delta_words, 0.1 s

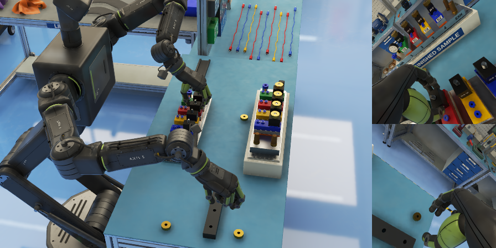R 66 989 921, 1 100 0, 98 -1 -21, 41, tips 15 19 124, 24 74 125, 6 75 125, -10 40 66, -22 39 59. L 0 1028 1423, 1 100 0, -98 1 19, 31, tips 15 -24 124, 24 -69 125, 6 -70 125, -10 -43 56, -22 -42 51. Base. Camera 1122, -2 62 79, 100 3 0

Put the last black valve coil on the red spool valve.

R right 0 close 1t500500500i500499500m500500500r500500500l500500500 L near 1 close 14t500501500i500499500m501500500r500501500l500500500 B500500500
